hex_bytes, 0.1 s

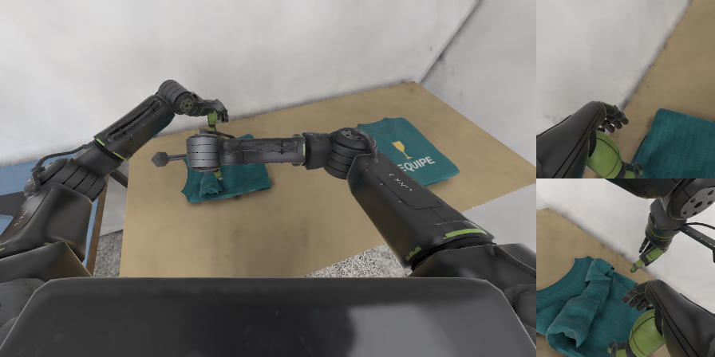R -153 459 341, 0 100 5, -15 -5 99, 66, tips 15 7 124, 21 87 125, 4 87 125, -13 88 122, -28 89 109. L -177 461 526, 8 100 5, -26 7 -96, 66, tips 15 -6 124, 21 -87 126, 4 -87 126, -13 -88 121, -27 -90 109. Base. Head 0 57. Camera 599, 0 84 54, 100 0 0

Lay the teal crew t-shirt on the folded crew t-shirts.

8008008008008008004FB8008008008008008008008008008008008008008008007FD7FD8038008008004F58008008008008008008008008008008008008008008007D6824768800800
